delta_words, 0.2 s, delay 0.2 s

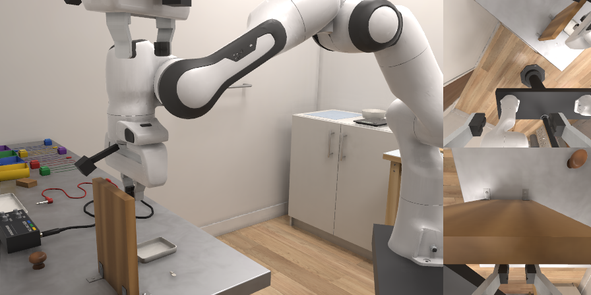R -171 279 796, -1 100 -1, -61 0 80, 20. L -89 2 517, 0 100 0, 29 0 96, 80. Camera 452, 0 23 97, 100 0 0

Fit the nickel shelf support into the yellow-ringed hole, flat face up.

R right 48 down 60 near 3 tipaway 1 tipright 1 open 4 L right 0
